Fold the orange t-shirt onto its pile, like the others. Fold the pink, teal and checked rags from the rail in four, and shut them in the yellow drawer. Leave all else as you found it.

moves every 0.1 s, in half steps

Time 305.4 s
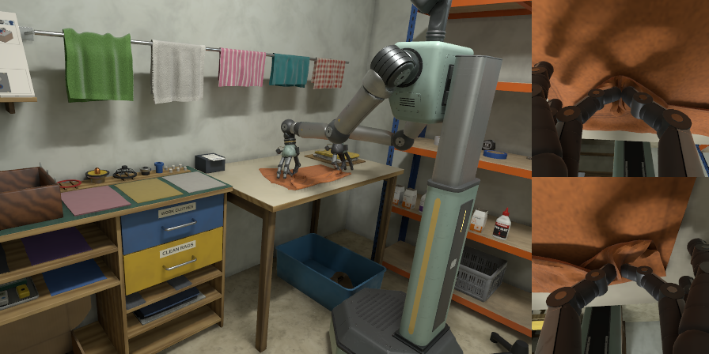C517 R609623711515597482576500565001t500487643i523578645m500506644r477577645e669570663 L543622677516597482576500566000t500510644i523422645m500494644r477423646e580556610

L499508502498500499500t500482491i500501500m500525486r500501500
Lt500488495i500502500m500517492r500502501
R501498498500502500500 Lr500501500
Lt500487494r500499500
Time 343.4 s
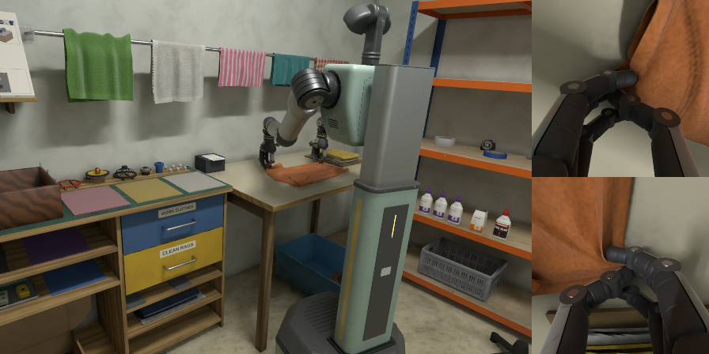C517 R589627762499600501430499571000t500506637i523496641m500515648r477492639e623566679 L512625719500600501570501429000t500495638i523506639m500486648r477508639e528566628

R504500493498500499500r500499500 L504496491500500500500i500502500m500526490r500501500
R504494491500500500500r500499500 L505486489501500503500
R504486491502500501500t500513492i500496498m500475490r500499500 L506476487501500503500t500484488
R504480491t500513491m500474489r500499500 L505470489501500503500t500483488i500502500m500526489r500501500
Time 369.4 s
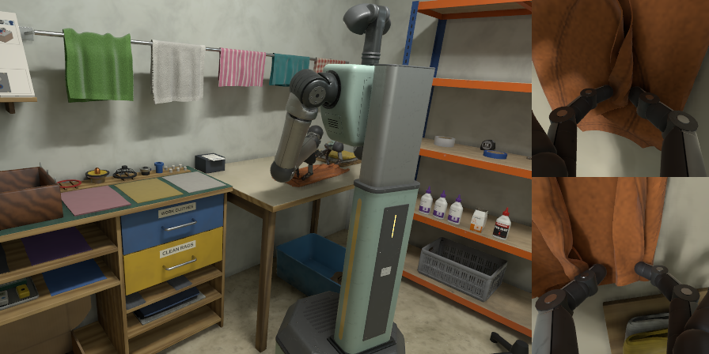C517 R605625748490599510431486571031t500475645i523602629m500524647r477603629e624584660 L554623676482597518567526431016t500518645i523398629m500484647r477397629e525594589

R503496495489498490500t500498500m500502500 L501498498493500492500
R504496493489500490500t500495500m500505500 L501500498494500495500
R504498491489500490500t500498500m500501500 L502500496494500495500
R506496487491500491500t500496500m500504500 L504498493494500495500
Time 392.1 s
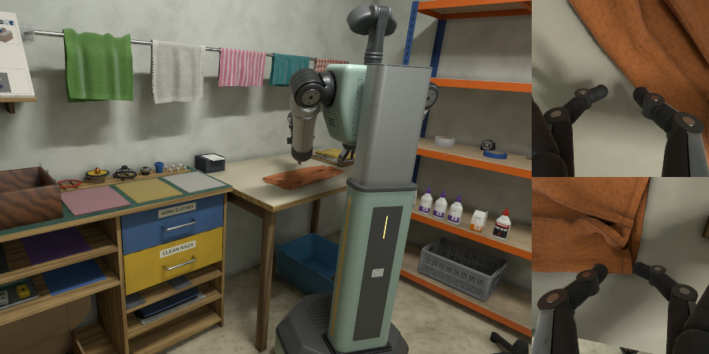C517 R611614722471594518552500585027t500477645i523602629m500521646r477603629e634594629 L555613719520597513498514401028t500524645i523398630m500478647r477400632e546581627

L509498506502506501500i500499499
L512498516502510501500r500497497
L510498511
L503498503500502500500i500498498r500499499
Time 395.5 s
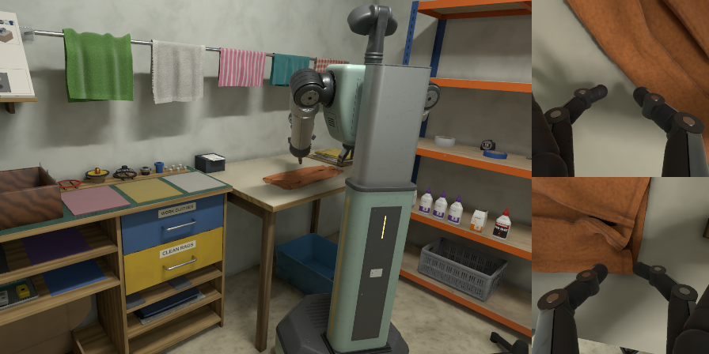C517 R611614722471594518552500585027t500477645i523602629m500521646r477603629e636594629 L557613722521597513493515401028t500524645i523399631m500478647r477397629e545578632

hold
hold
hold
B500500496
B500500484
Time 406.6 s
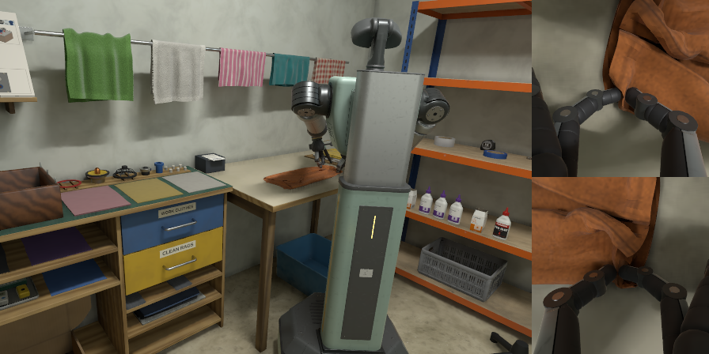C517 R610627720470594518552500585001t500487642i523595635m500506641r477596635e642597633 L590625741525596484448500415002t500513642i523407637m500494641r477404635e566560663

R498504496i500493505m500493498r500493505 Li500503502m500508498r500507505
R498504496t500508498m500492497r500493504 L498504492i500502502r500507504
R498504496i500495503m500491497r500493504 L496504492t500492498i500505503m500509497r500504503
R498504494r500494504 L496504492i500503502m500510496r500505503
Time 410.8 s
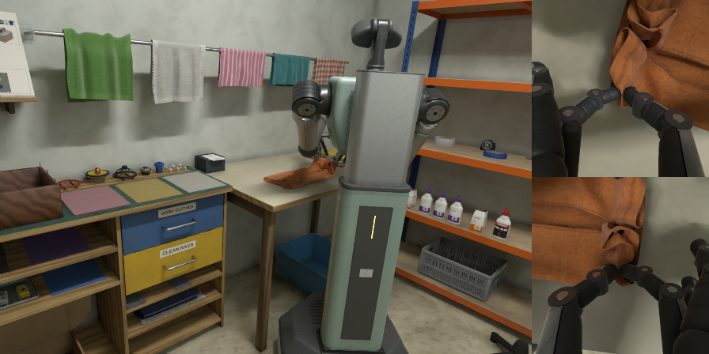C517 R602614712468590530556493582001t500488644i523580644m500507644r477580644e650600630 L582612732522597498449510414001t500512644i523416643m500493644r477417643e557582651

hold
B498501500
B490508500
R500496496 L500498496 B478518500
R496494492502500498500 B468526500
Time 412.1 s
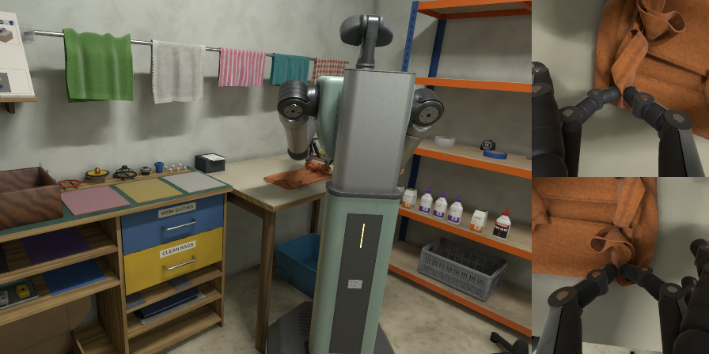C517 R588614694468590530556492582001t500488644i523580644m500507644r477580644e636600612 L569612715522598497449509414001t500512644i523416643m500493644r477417643e543582633

hold
hold
hold
hold
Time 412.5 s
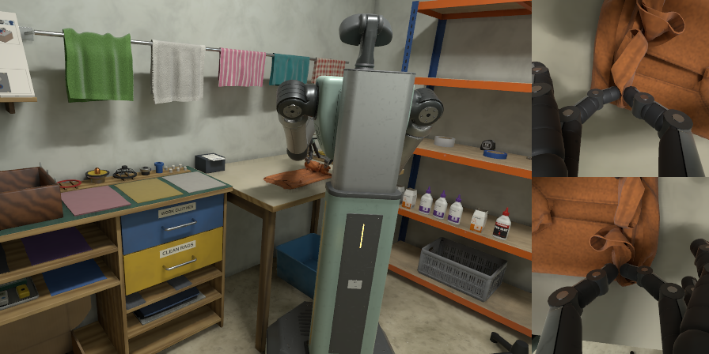C517 R588614693468590530556492582001t500488644i523580644m500507644r477580644e636600611 L568612714522597498449510414001t500512644i523416643m500493644r477417643e542582632

hold
hold
R500488498e496488500 L500488498e502486502
R500472498e496472500 L500472498e502470502
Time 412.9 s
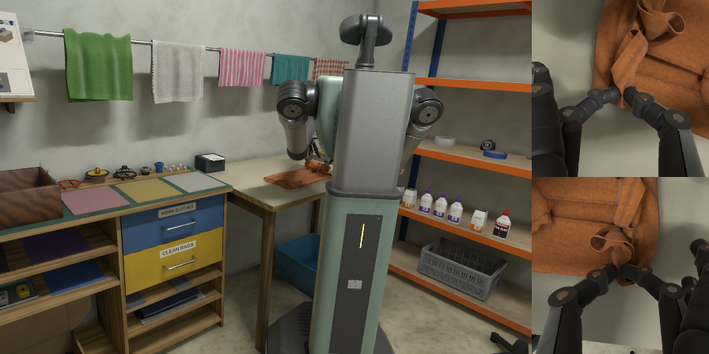C517 R588613693468590530556492582001t500488644i523580644m500507644r477580644e636599611 L568612714522597498449510414001t500512644i523416643m500493644r477417643e542581632

R500458498e496460502 L500458498e502458502
R500452496e496456502 L500452496e502454502
R500458496e494458498 L500458496e502456502
R500472498e492468498 L500472498e502466502
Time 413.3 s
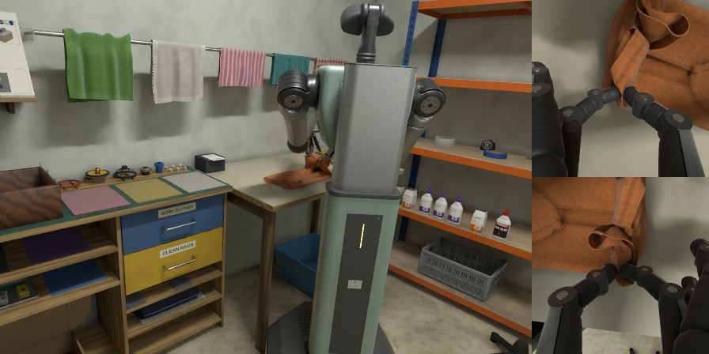C517 R588605693468590530556492582001t500488644i523580644m500507644r477580644e637591612 L568603714522597498449510414001t500512644i523416643m500493644r477417643e542572632

Re492486500
L500498498
hold
hold
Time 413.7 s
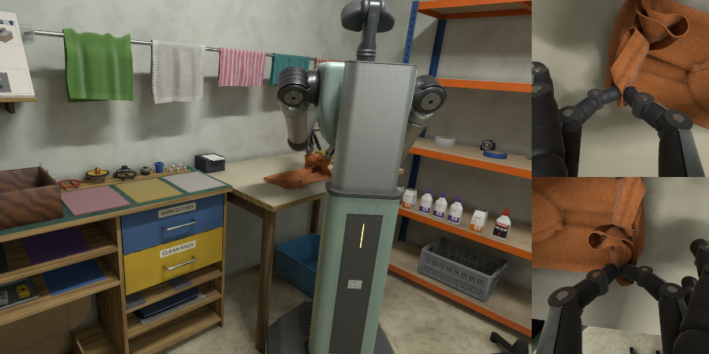C517 R588603693468590530556492582001t500488644i523580644m500507644r477580644e636589611 L568601714522597498449510414001t500512644i523416643m500493644r477417643e542570632

hold
hold
R500496498 B494506500
B482515500
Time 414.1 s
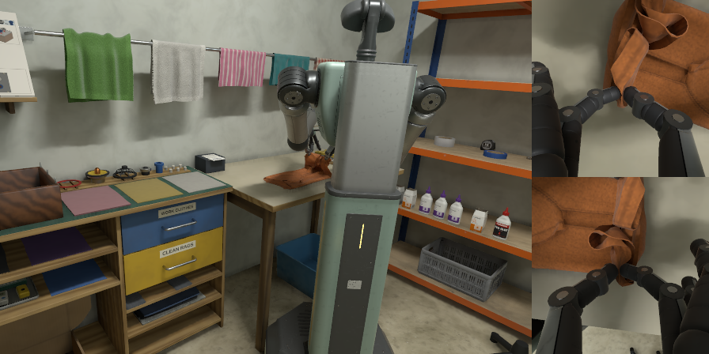C517 R588603693468590530556492582001t500488644i523580644m500507644r477580644e636589611 L568601713522598498449509414001t500512644i523416643m500493644r477417643e542570632

B471525500
B465531500
B465531500
B472524500
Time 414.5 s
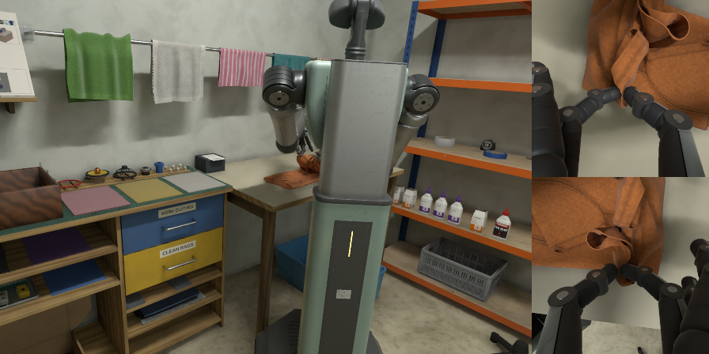C517 R573602676469590531556491582001t500488644i523580644m500507644r477580644e624589597 L553600696522597498449510414001t500512644i523416643m500493644r477417643e530571618

B485512500
B494507500
B491513500
B481526500
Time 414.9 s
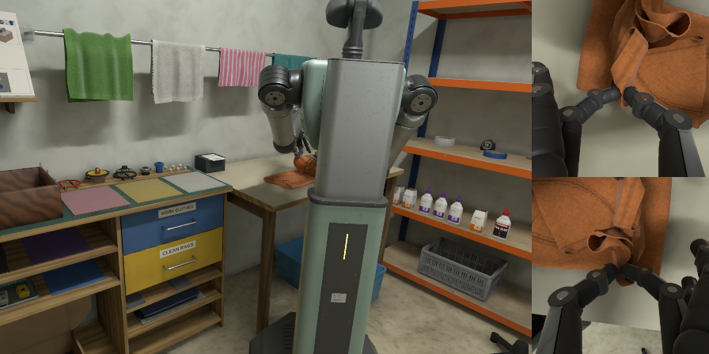C517 R570604674468590530556493582001t500488644i523580644m500507644r477580644e618589591 L551602694521598497449508414001t500512644i523416643m500493644r477417643e525570612

B474535500
B473536501
B478529501
B487517500
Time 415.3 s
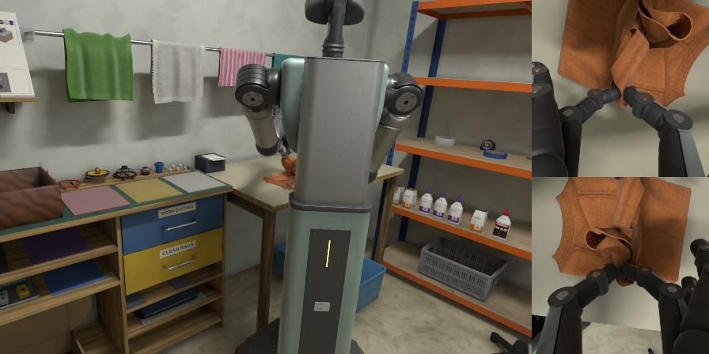C517 R553602660469590531556491582001t500488644i523580644m500507644r477580644e604589581 L533600681523597498450510414001t500512644i523416643m500493644r477417643e510571601

hold
hold
L504498500
hold
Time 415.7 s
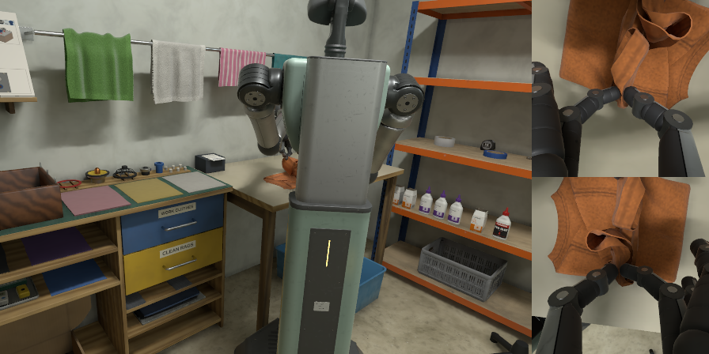C517 R556603662468590530556493582001t500488644i523580644m500507644r477580644e603589580 L536601683522598497449509414001t500512644i523416643m500493644r477417643e510570601

hold
hold
hold
hold
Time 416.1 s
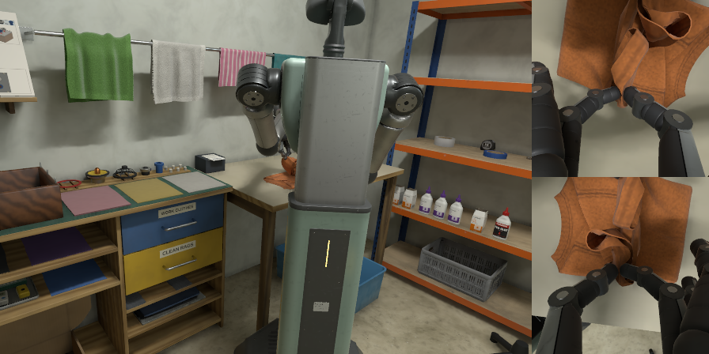C517 R555602661468590530556492582001t500488644i523580644m500507644r477580644e603589580 L535601682522597498449510414001t500512644i523416643m500493644r477417643e509570600

hold
hold
R498498496 L498498496
R496504494502500498500 L496504492502500500500
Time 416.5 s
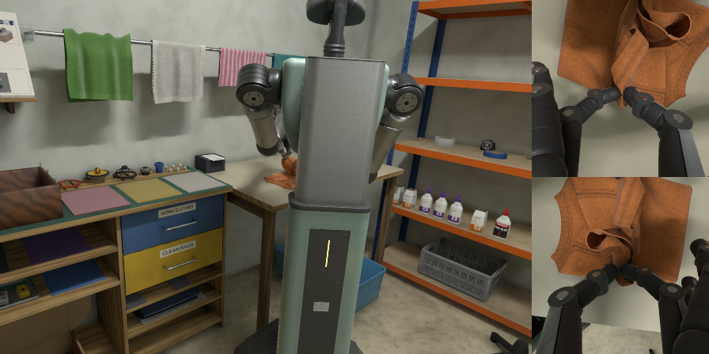C517 R555603661468590530556492582001t500488644i523580644m500507644r477580644e603589580 L535601682522597498449510414001t500512644i523416643m500493644r477417643e509571600

R492512490504502498500 L492512490504500498500
R488518486506504498500 L488518486506498496500
R486520484506504496500 L484520482506498496500
R484522482506502496500 L484524480506498496500
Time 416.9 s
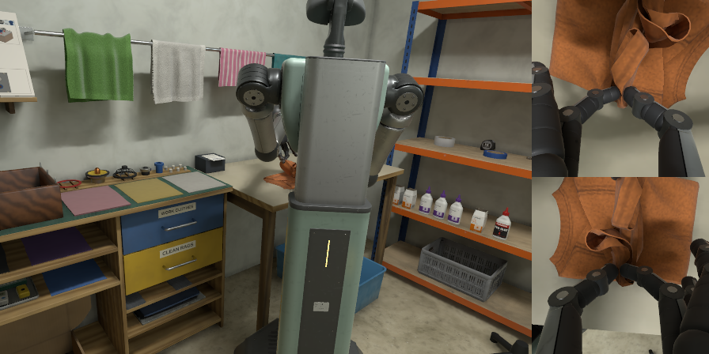C517 R552606659471589534558488581001t500488644i523580644m500507644r477580644e603591576 L532604679524597502450514414001t500512644i523416643m500493644r477417643e508575596

R484522482506502496500 L484524482506498496500
R484524482506504496500 L484524482506500496500
R486524484508504496500 L484524482506500498500
R486524484508504496500 L486526484506498498500
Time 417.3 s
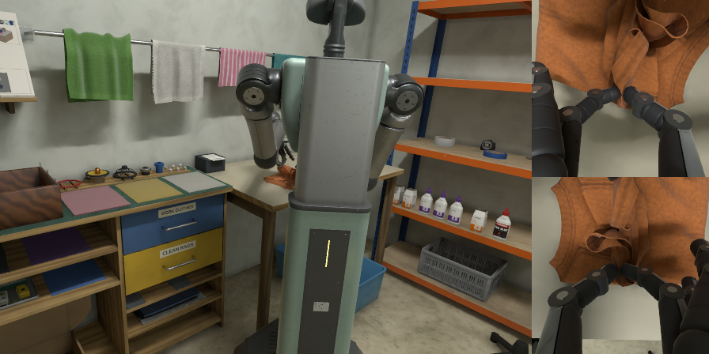C517 R549613655475588540559482579001t500488644i523580644m500507644r477580644e601593570 L529611676527596507452520415001t500512644i523416643m500493645r477417643e507581589

R484522482506504496500 L486526484506498496500m500515493
R484524482506504496500t500504499 L486524482506498496500
R486524484506504496500 L486524482508498496500
R488522484506502498500 L488522484508498496500
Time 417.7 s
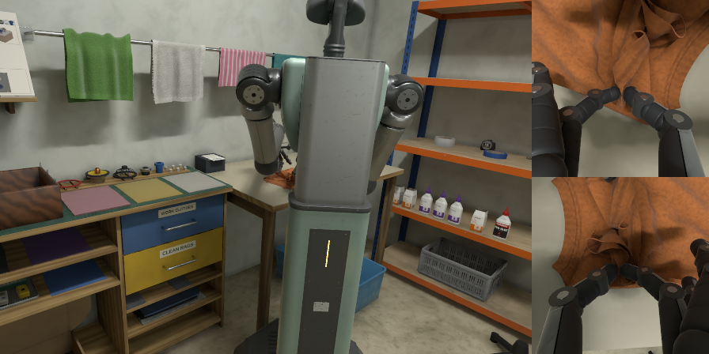C517 R546617652478587544561477576001t500489644i523580644m500507645r477580644e598595564 L526616673530595512454525415001t500512644i523416643m500493645r477417643e508586582

R488518486506502498500 L490520486506500496500
R490516488504502498500m500495498 L490516488504500498500
R494512492504502498500e500504486 L492512490
R496506494e506502496
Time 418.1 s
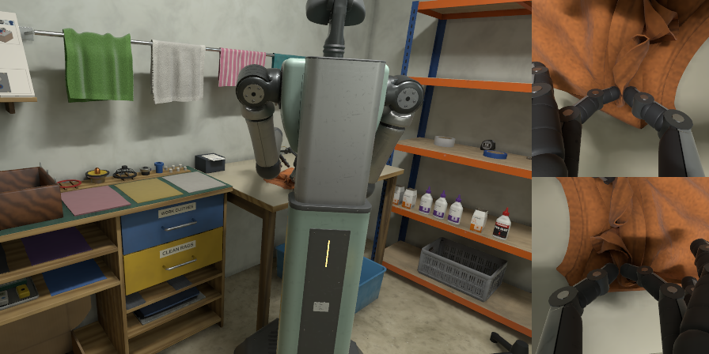C517 R544622650480586547561473574001t500489644i523580644m500507645r477580644e595596557 L524620670532594515454529416002t500512644i523416643m500492645r477417643e510588578

Re502500500 L500500498
R500498498500500500500
hold
Rm500496499
R500498496498498502500t500503499i500502499m500497499r500502499 L498498496
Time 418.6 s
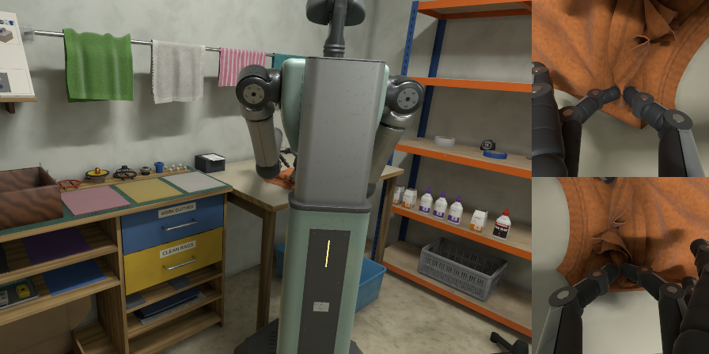C517 R544622650480586547561473575001t500489644i523580644m500507645r477580644e596596558 L524620670531594515454528416002t500512644i523416643m500492645r477417643e510588578

R500498492494498504500i500504499r500504498 L496500494496500502500
R498498492i500505498m500498500r500505497e506500500
Rt500502499i500506497m500499500r500506497e518502500
R502498498i500505497r500506497e522502498
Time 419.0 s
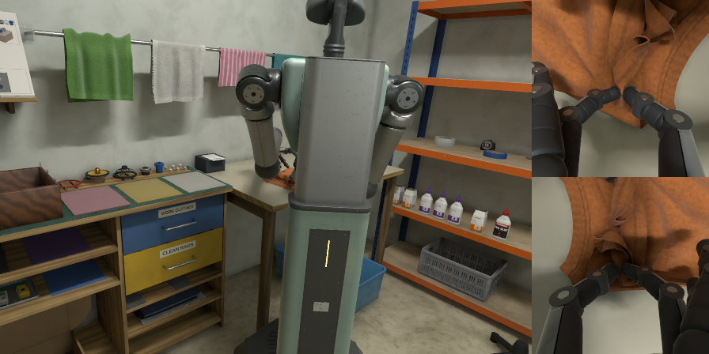C517 R543622649479587545561476576001t500489644i523586641m500508645r477586641e598596557 L523620670531594513454526415002t500512644i523416643m500492645r477417643e509588578

Ri500505497m500498499r500505497e520502498 Li500495497r500495497
R502500498500498500500t500501500i500504497m500499500r500504497 L500502498t500491496m500512494
R502504500498498502500t500497500i500508494m500503500r500508494e490502484 L500506500498502502500t500498499i500490493m500503499r500489493
R500506496498498502500t500494501i500512491m500507501r500512491 L498506498t500505500i500487490m500494501r500486490
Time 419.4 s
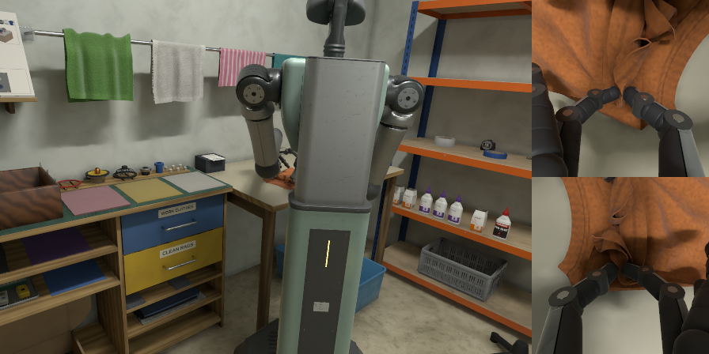C517 R544622649478587544561477576004t500488644i523593636m500509646r477593636e601597556 L523621670530595512453525415002t500512644i523411640m500492645r477410640e509588578

R494506492t500493501i500510493m500508501r500511492 L492504494t500506501m500491502r500489492
R490504488i500507495r500507494 L488504488t500507501i500491493m500490502
R488500486t500497500i500503497 L488500486t500504501m500492502r500496497
R488498488 L488500486r500496496
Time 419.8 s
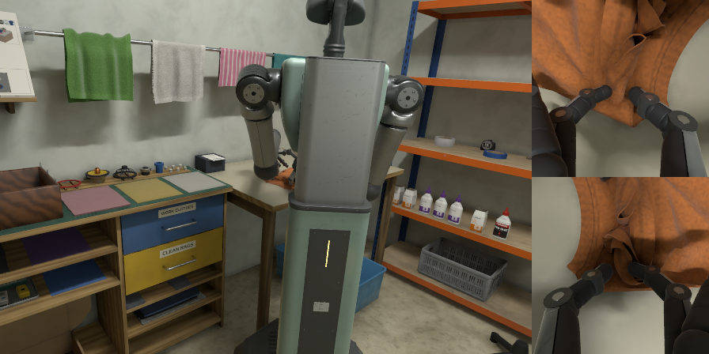C517 R541623647477587543560477577016t500482645i523601631m500516647r477602630e601597555 L521622668530595512453525415019t500518645i523404635m500482647r477402633e508589577

R488498488i500501499 L488500488m500497501r500496496
R488500486 L488498488i500496497
R488498486i500503498 L488498486
R488498486i500503497 L488500486i500496497m500502499
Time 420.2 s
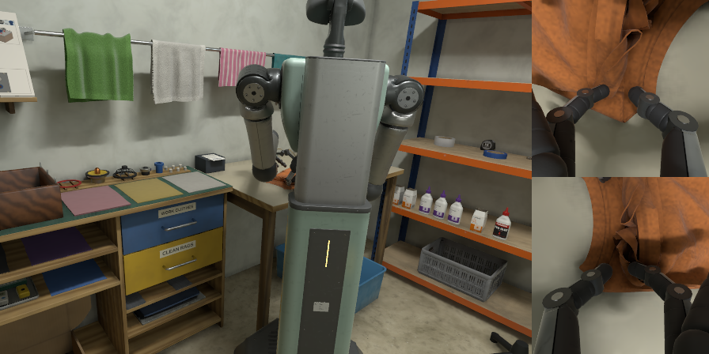C517 R539623644477587544560477577017t500482645i523601631m500516647r477602629e602597556 L518622665530595512453525415021t500518645i523401632m500480648r477402633e507590575

R488498486i500502498 L488498486i500496496m500503499
R486498486 L488498486
R486498486 L486498484i500497497m500502500
R486498486 L486498484i500497498
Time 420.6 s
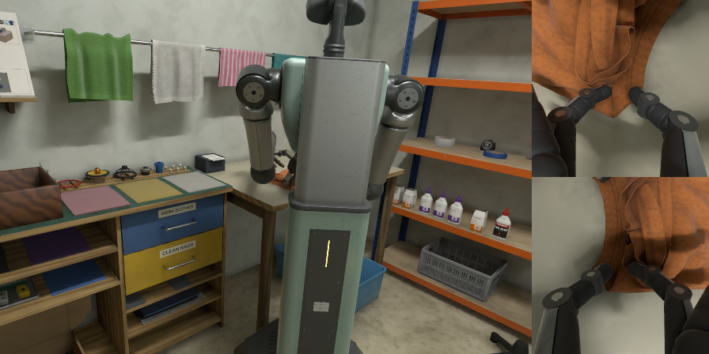C517 R536624641478587544560477577017t500482645i523603629m500516647r477602629e603597557 L515622662530595512453525415018t500518645i523401632m500483647r477402633e505591572

R486498484 L488498484
R490496486 L490496488i500497497
R492496490 L492496492
R494494494t500499500m500501500 L496496494t500501500i500499499m500499500
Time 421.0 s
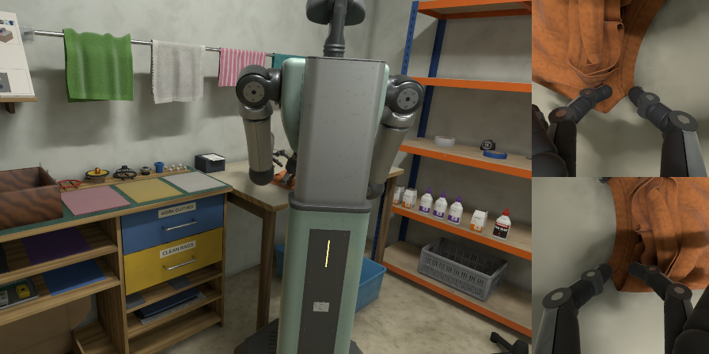C517 R534623639478587544560477577017t500482645i523603629m500516647r477602629e604597559 L513622661530595512453525415018t500518645i523398629m500483647r477402633e504592570

R496492494t500499500 L498494494t500500499m500500499
R498490496t500498500m500502500 L498490494t500501500m500499500
R498486496t500499500m500501500 L498486494
R498480496t500498500m500502500 L498482494t500502500m500498500
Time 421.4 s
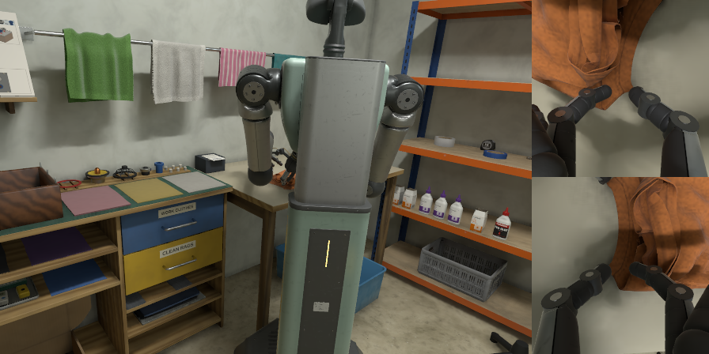C517 R533621639478587543560477577019t500481645i523603629m500518647r477602629e606596562 L512620660530595512453525415019t500519645i523397629m500483647r477402633e503593570

R498478496t500499500m500501500 L500480496t500501500m500499500e484498510
R498478496t500498500m500502500 L500478498t500502500m500498500e484496512
R498478496t500499500m500501500 L500478498t500501500m500499500e490496510
R500482498t500499500m500501500 L500480498t500502500m500498500e496498508
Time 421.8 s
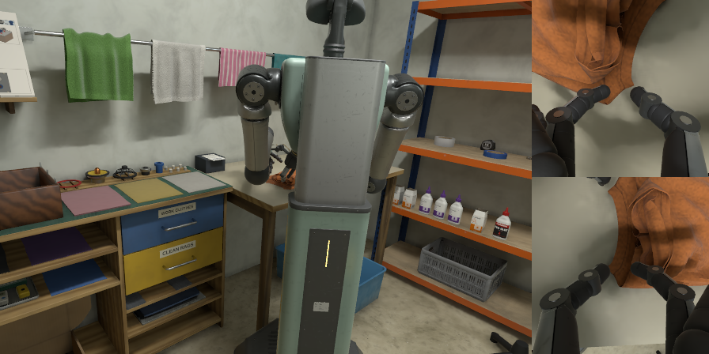C517 R533617638478587544560477577022t500479645i523603629m500519647r477602629e609594569 L512616659530595512453525415022t500520645i523397629m500481647r477402633e500592571

R502484498 L500484498m500499500
L500490498
R500494498 L502494498
hold
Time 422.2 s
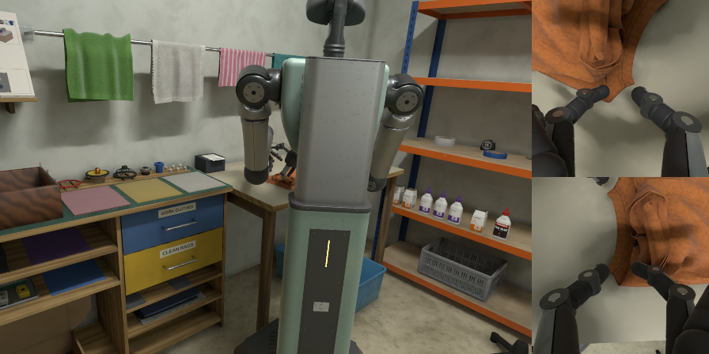C517 R533615638478587543560477577023t500479645i523603629m500520647r477602629e610593572 L512614659530595512453525415024t500522645i523397629m500480647r477402633e499592572

hold
R502498498 L502500498500498500500
R508496494498500500500 L504498500498494500500t500501500m500499500
R516492492t500499500m500501500 L510496500496488502500t500502500m500498500
